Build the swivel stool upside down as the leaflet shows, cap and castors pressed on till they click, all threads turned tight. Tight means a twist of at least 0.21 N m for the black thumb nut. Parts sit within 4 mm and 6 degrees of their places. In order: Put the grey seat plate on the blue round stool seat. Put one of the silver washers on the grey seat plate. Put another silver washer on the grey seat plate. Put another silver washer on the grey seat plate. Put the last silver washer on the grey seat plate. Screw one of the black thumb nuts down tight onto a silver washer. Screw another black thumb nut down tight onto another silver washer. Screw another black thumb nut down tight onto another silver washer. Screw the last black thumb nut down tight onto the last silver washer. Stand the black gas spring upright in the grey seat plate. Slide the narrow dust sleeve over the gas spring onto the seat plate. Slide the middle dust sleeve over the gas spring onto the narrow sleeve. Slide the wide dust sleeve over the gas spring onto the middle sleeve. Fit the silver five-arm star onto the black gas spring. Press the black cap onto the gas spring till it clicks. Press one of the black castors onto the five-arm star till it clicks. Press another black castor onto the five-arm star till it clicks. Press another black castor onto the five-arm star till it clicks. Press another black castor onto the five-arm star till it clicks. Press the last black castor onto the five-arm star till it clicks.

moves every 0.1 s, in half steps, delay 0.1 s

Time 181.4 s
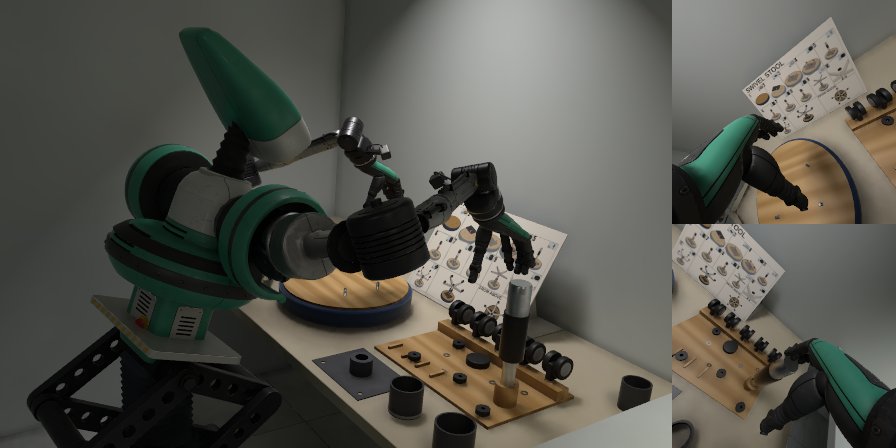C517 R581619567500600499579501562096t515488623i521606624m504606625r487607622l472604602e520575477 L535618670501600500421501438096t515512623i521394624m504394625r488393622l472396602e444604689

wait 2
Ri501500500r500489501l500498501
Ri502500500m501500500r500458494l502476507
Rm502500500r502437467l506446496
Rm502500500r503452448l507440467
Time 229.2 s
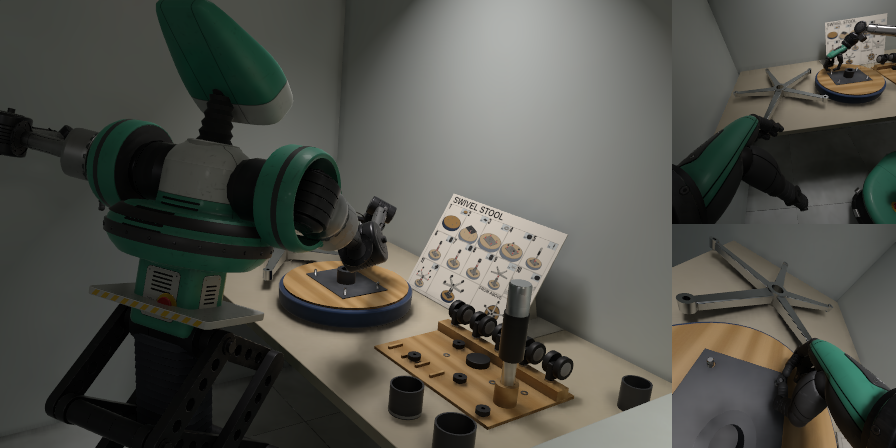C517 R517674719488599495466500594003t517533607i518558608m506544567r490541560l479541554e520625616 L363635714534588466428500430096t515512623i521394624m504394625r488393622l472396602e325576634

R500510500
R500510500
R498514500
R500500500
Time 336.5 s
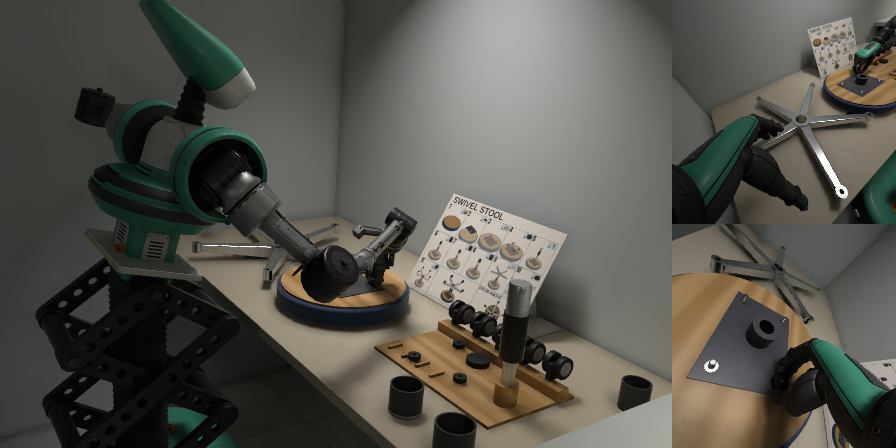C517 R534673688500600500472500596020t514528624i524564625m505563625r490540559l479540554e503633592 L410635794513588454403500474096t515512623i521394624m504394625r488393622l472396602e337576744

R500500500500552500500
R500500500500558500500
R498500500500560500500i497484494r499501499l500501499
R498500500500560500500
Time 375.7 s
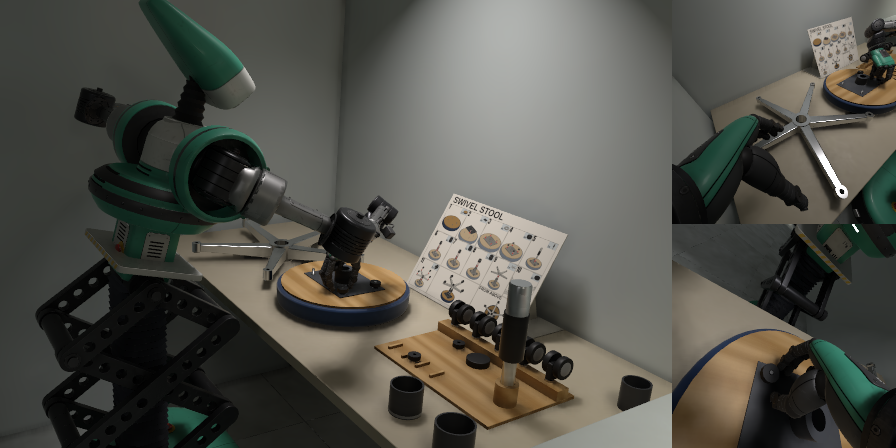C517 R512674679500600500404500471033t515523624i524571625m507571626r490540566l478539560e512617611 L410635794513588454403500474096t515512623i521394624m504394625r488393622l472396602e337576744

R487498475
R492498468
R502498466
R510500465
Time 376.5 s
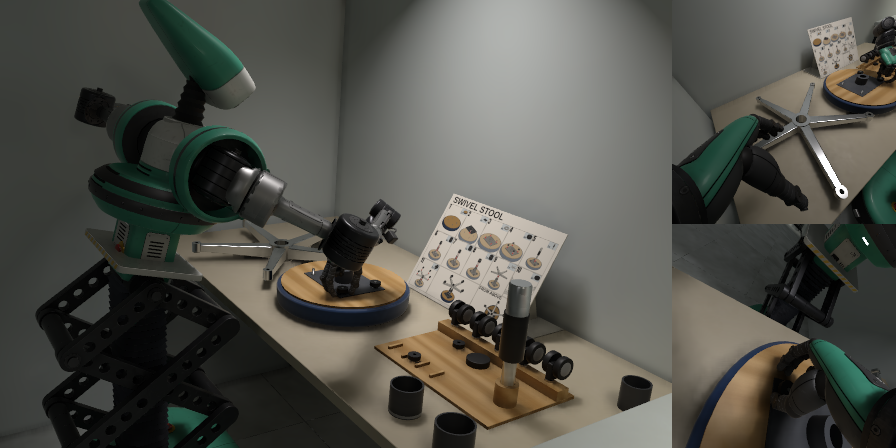C517 R513673669500600500404500471033t515523625i524571625m507571626r490540566l478539560e513618601 L410634794513588454403500474096t515512623i521394624m504394625r488393622l472396602e337576744

R498500538t499499500e500492536
R488498539
R486498531500502500500m499497499
R490500507
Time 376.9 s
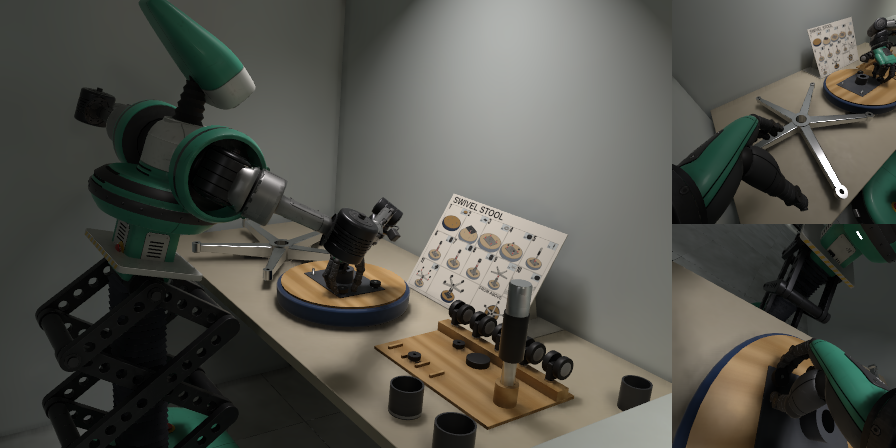C517 R514673676500600500404500471034t515523624i524572626m507571626r490540566l478539560e513616608 L410635794513588454403500474096t515512623i521394624m504394625r488393622l472396602e337576744

R495500486
R501500478
R501498482m500501500
hold
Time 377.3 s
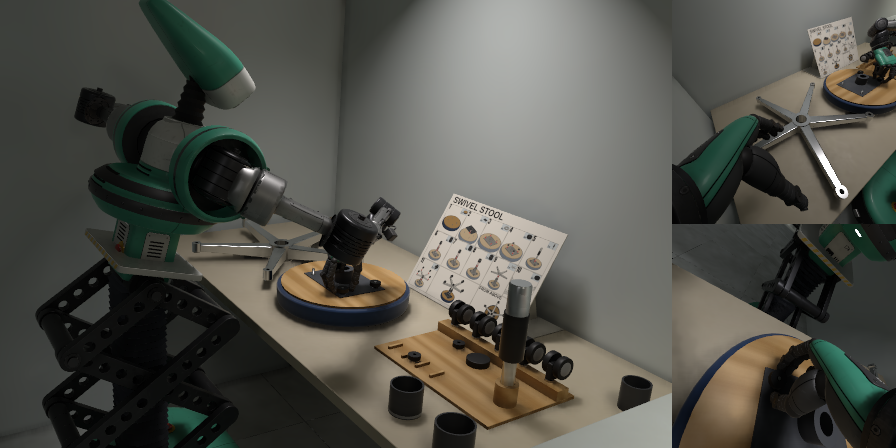C517 R513673675500600500404500472033t515523625i524571625m506570625r490540566l478539560e513617607 L410635794513588454403500474096t515512623i521394624m504394625r488393622l472396602e337576744

R500500498
R500500500
hold
Rt500504500i500497500m500497500
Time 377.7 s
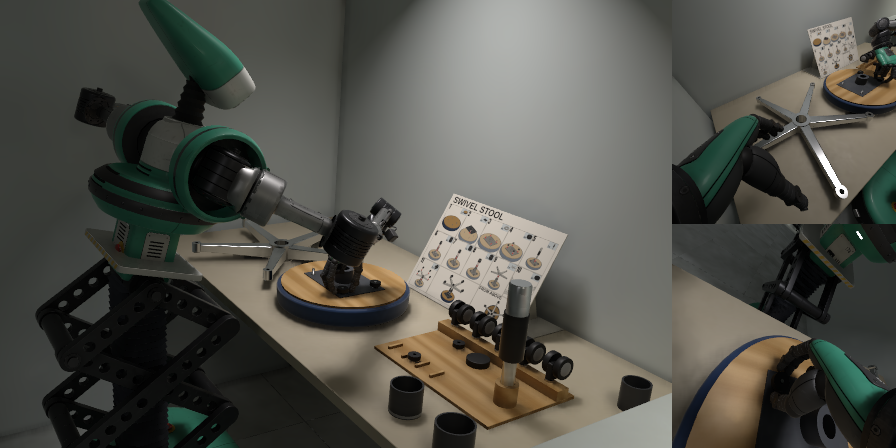C517 R513673674499600500404499472034t515523625i524571625m506571625r490540566l478539560e513617606 L410635794513588454403500474096t515512623i521394624m504394625r488393622l472396602e337576744

Rt500506500i500495500m500495500
Rt500506500i500495500
Rt500501500i500495500m500495500
Ri500495500m500495500
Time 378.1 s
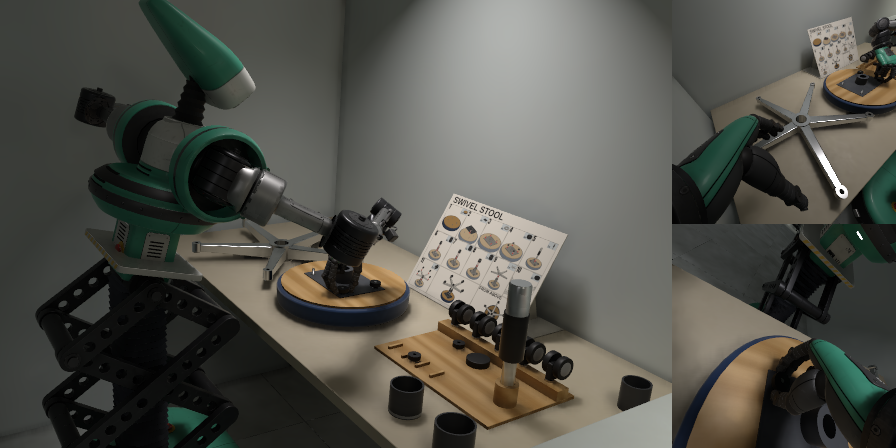C517 R513673674499600500404499472025t515526625i524566626m506566625r490540566l478539560e513617605 L410635794513588454403500474096t515512623i521394624m504394625r488393622l472396602e337576744

Ri499500500m500495500
Rt501509498i499497499m500498499
Rt502522494i498491497m500493497r500500498l501501498
Rt502527491i499488496m500491495r500500497
Rt503524492r500500497l501501497
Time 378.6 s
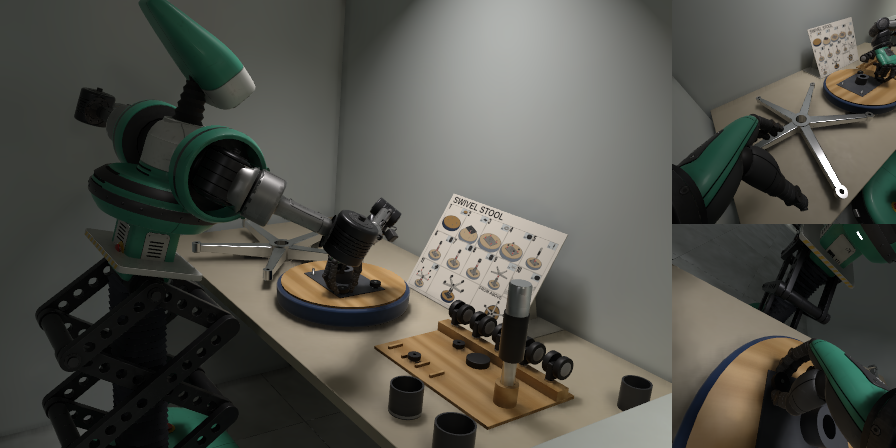C517 R513673674499600500404499472022t515527625i524564625m506564625r490541565l479539559e513617605 L410635794513588454403500474096t515512623i521394624m504394625r488393622l472396602e337576744

Rt503524492i498487496m500490495r500500497
Rr500500497l500500498
Rm499490496r500500497l500500498
hold
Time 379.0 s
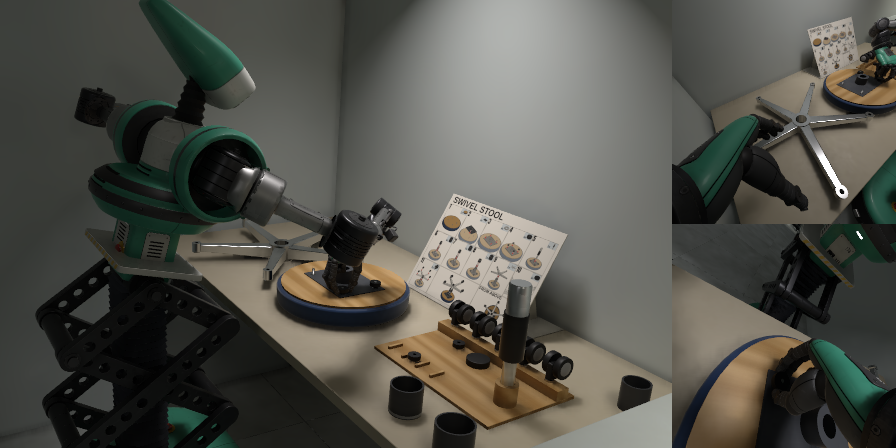C517 R513673674499600500404499472021t514528624i524564625m506563625r490540560l479540555e513617606 L410635794513588454403500474096t515512623i521394624m504394625r488393622l472396602e337576744

Rr500501497l500501498
R500498500500504500500
R500498500500524500500t504524492r500501498l500501498
R500498500500546500500
R500498500500556500500r499501498l500501498
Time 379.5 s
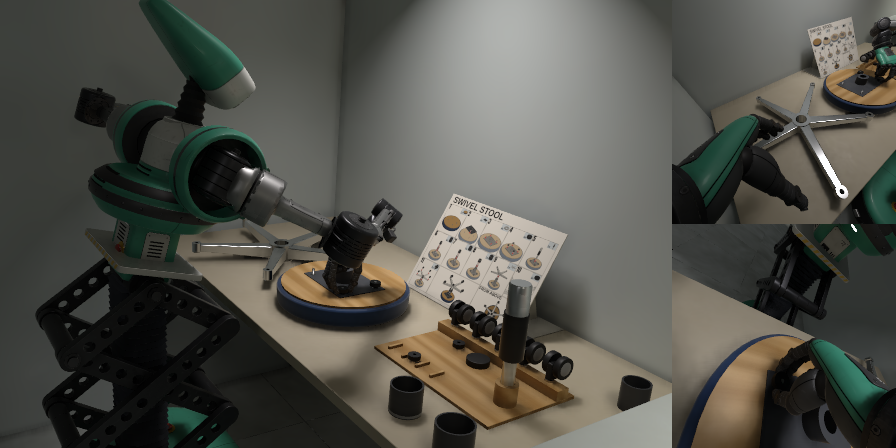C517 R513673674500600500401500483021t514528624i524564625m506564625r490542558l478541553e513617604 L410635795513588454403500474096t515512623i521394624m504394625r488393622l472396602e337576744

R500498500500558500500
R500498500500560500500
R500498500500560500500t505527490i498486495m500488495r500501500
R500498500498558500500t506530489i498484495m500487495
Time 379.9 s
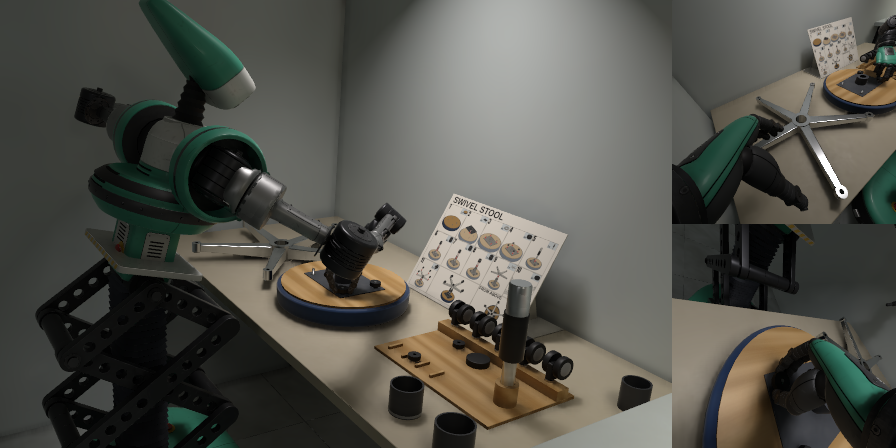C517 R513674674500600500403500526021t513528624i524564625m506564625r490542556l478542551e512619594 L410635794513588454403500474096t515512623i521394624m504394625r488393622l472396602e337576744

R500498500498558500500t507533487i497483494m500485494r500501500
R500498500500560500500m499485493
R502498500500560500500t509533487
R502498500500560500500t510533487
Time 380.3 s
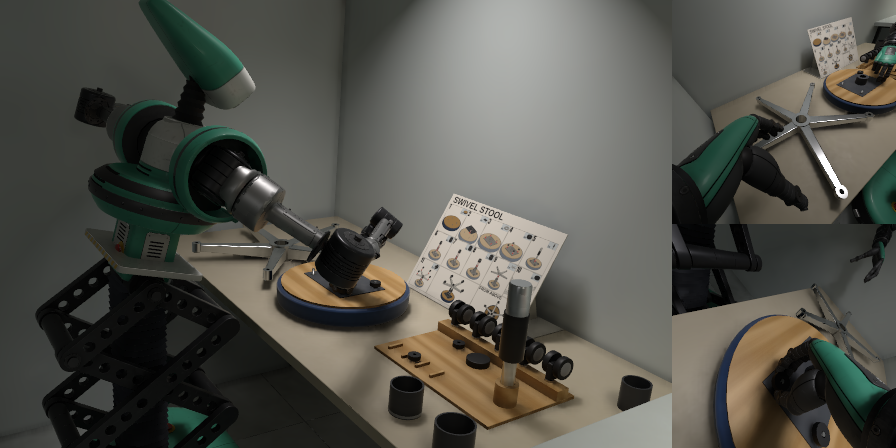C517 R513674674500600499423500563020t510529624i525563625m506564625r490543556l478542551e510620583 L410634794513588454403500474096t515512623i521394624m504394625r488393622l472396602e337576744

R502498500500558500500
R502498500502544500500t512533487m500484493
R502498500502530500500
R504498500500522500500
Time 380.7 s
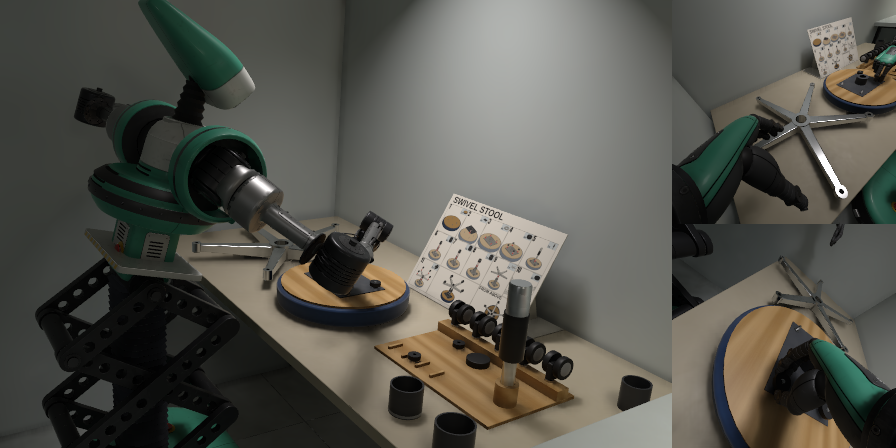C517 R512674674499600499449500586020t512529624i524561625m507565625r490543556l478542551e508620574 L409634794513588454403500474096t515512623i521394624m504394625r488393622l472396602e337576744

R504498500500520500500
R502498500500520498500t511532487i497487495m498481492
R502498500500522498500
R504498500498522500500
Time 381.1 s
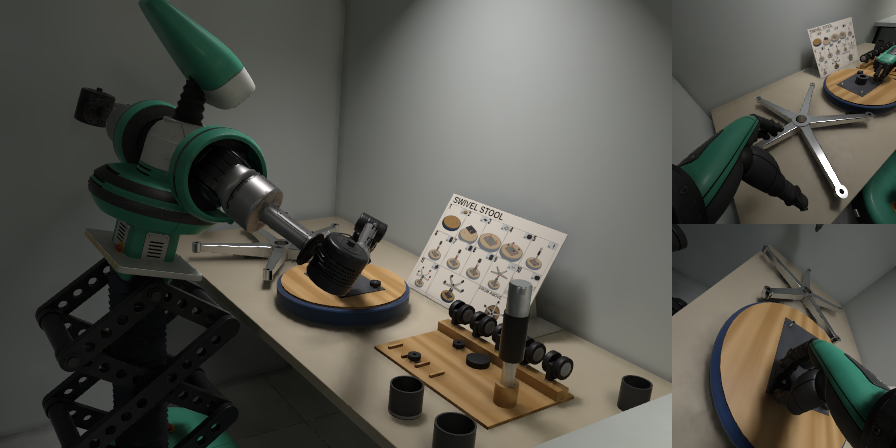C517 R512674673499600500462500593019t512529624i524561625m506566626r490543556l478542551e506619571 L409634794513588454403500474096t515512623i521394624m504394625r488393622l472396602e337576744

R504498500498520500500t512532486m499481491
R502500498500520498500
R502500498500522498500
R504500498500522500500
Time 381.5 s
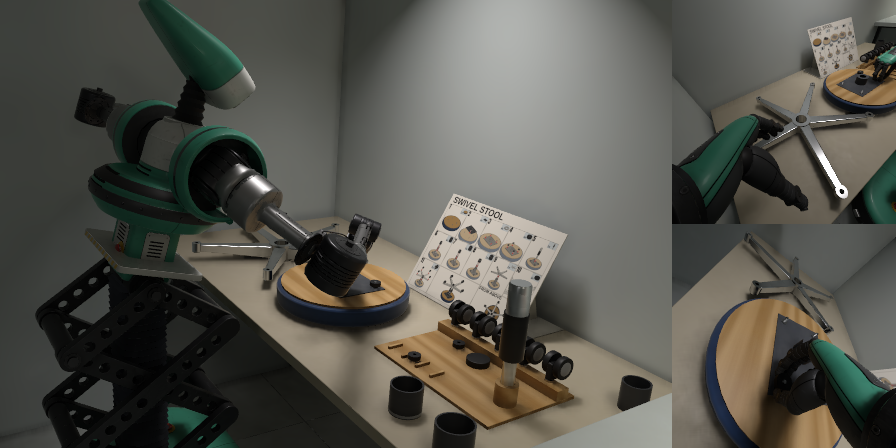C517 R512674673499600500475500597019t513530624i524560625m506567626r490543556l478542551e506619568 L410635794513588454403500474096t515512623i521394624m504394625r488393622l472396602e337576744

R504500500498522500500
R502500500498522500500t512531487m499479490
R500500500500496500500
hold
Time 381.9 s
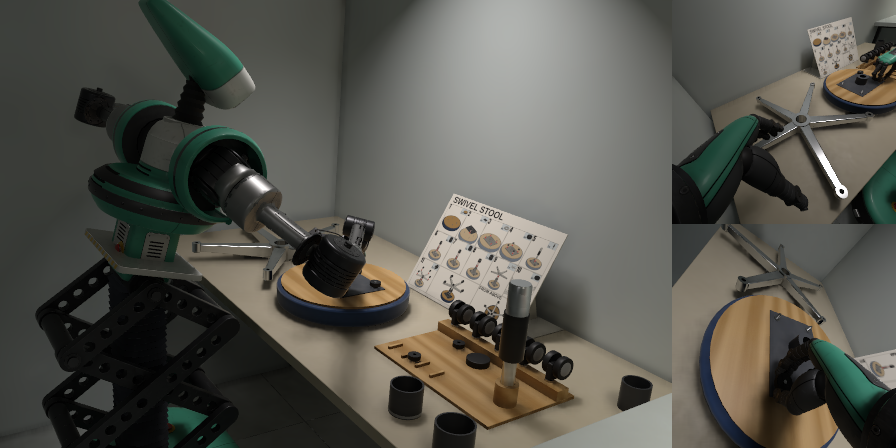C517 R511674673499600500488500599019t513530624i524560625m506567626r490543556l478542551e505619567 L409635794513588454403500474096t515512623i521394624m504394625r488393622l472396602e337576744

hold
R502500498500502500500
hold
Rt510524492i498491497m500484494
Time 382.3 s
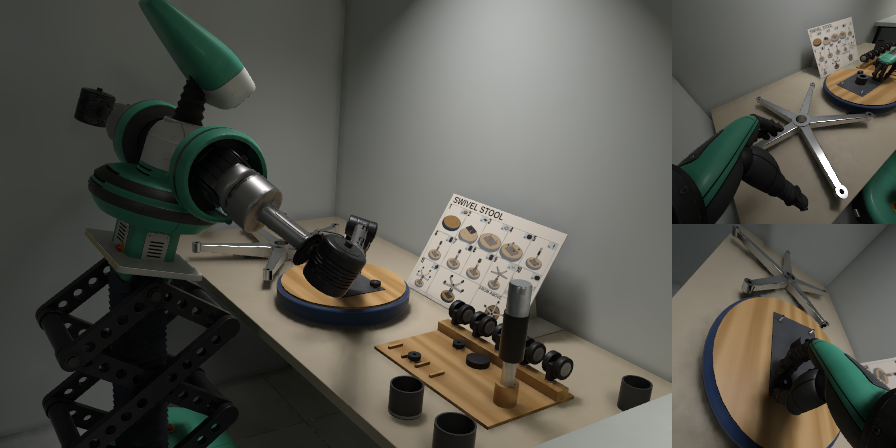C517 R511674673499600500482499598019t514530624i524560625m506567625r490543556l478542551e505619567 L410635794513588454403500474096t515512623i521394624m504394625r488393622l472396602e337576744

Rt503508498i499497499m500494498
R500498500t500499500i500501500m499500500
Rt500499500i500501500m499501500
Rt501499500i500501500m500501500
Rt501498500i500502500m500502500
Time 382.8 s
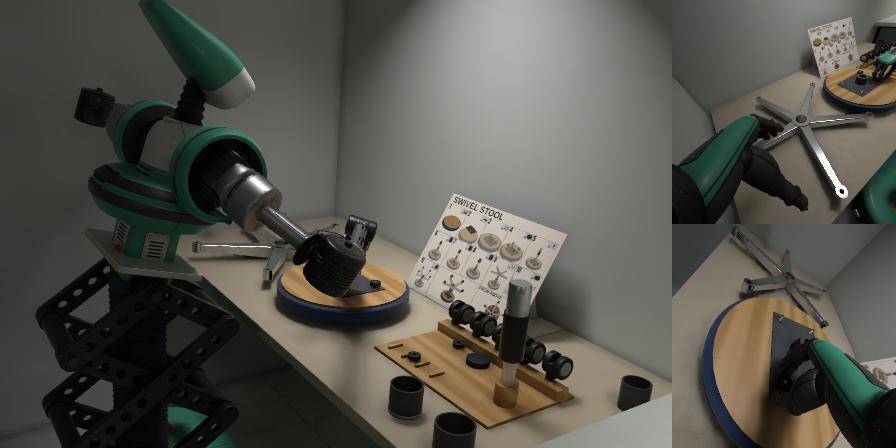C517 R511673673499600500482500598024t513527624i524562625m505569626r490543556l478542551e505619567 L410635794513588454403500474096t515512623i521394624m504394625r488393622l472396602e337576744

Rt501494500i500507500m500505500r500499501l500499501
Rt501493500i499510500m500506499r500500503l500500503
Rt501496500m501503499r500499504l500499504
Ri500503500m501499500r500497505
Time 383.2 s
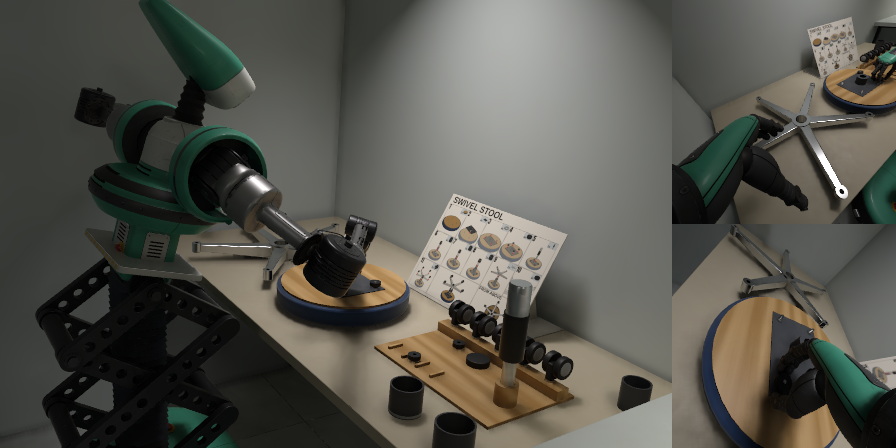C517 R512673673499600500483500599037t514521624i524571625m506574625r490543558l478542553e505619567 L410635794513588454403500474096t515512623i521394624m504394625r488393622l472396602e337576744

Rr500497504l501497504
Rr500498504l501498503
R500496500r500500502l501499503
R502482498r500500502
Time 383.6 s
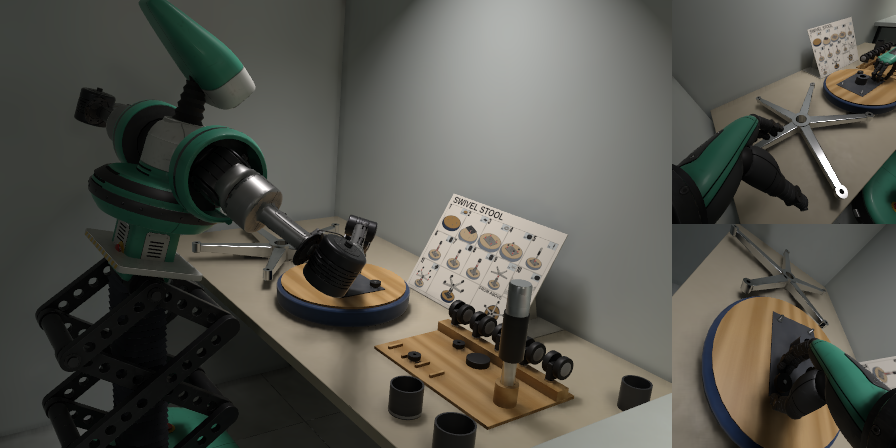C517 R511673673499600500483500599037t514521624i524572625m507573626r490539564l479539558e505619567 L410635794513588454403500474096t515512623i521394624m504394625r488393622l472396602e337576744

R508466494
R527454479502494498500r500501501l500500501
R550450461504488494500r500501501
R575450444504484492500
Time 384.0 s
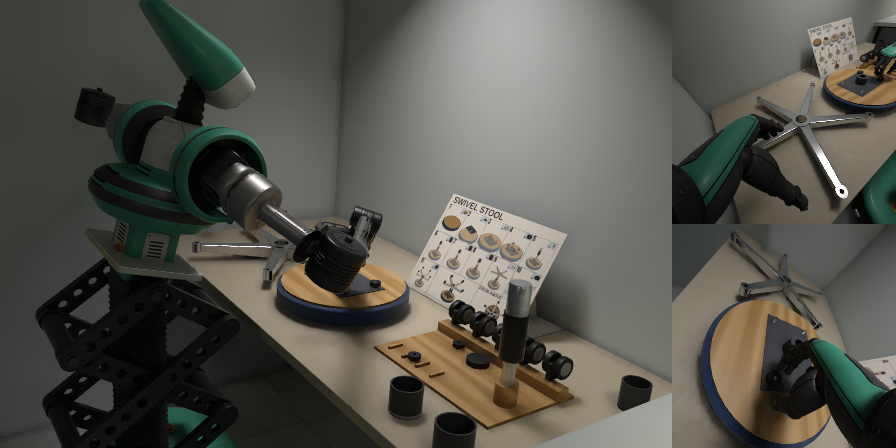C517 R515666670500600501480499598037t514521624i524572625m507573626r490540565l479539559e505616565 L410635794513588454403500474096t515512623i521394624m504394625r488393622l472396602e337576744

R593452433503480490500
R604464427505476488500
R610480426507472486500
R612494428507470486500
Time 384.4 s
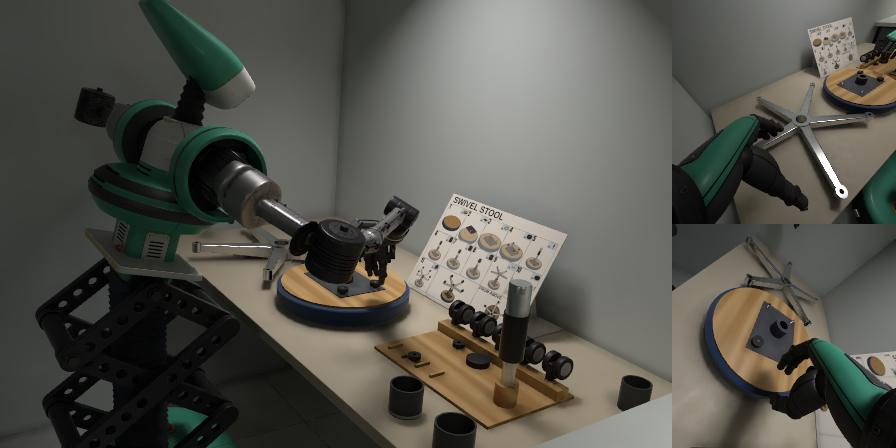C517 R536658657507600505465498594037t514521624i524572625m507573626r490540566l479539559e505609559 L409635794513588454403500474096t515512623i521394624m504394625r488393622l472396602e337576744

R613506430507470484500
R611522430507470484500e513506525
R609536432505470484500e520510539
R601556437505476486500
